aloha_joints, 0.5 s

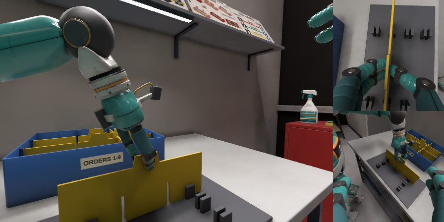R joints 57 59 -5 117 119 -82 51, 377 -111 318, -3 85 -52, 97 16 20, 126, tips 0 -75 146, 12 74 147, -12 74 147. L joints 65 65 -44 126 70 -83 121, 455 161 116, 37 -21 -91, -63 -77 -8, 0, tips 0 7 144, 12 -8 146, -12 -8 146. Torso joints 470. Base. Camera 194 30 237, 94 32 -7, 33 -95 0
[1.143, 1.138, -0.771, 2.206, 1.214, -1.444, 2.118, 0.00, 0.000, 0.007, 0.144, 0.012, -0.008, 0.146, -0.012, -0.008, 0.146, 0.987, 1.026, -0.085, 2.040, 2.081, -1.425, 0.896, 1.00, 0.000, -0.075, 0.146, 0.012, 0.074, 0.147, -0.012, 0.074, 0.147, 0.470, 0.000, 0.000, 0.000]

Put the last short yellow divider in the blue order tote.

[1.291, 1.171, -0.706, 2.186, 1.387, -1.538, 2.122, 0.00, 0.000, -0.020, 0.126, 0.012, 0.015, 0.133, -0.012, 0.015, 0.134, 0.990, 1.027, -0.083, 2.041, 2.082, -1.425, 0.898, 1.00, 0.000, -0.075, 0.146, 0.012, 0.074, 0.147, -0.012, 0.074, 0.147, 0.469, 0.000, 0.000, 0.000]
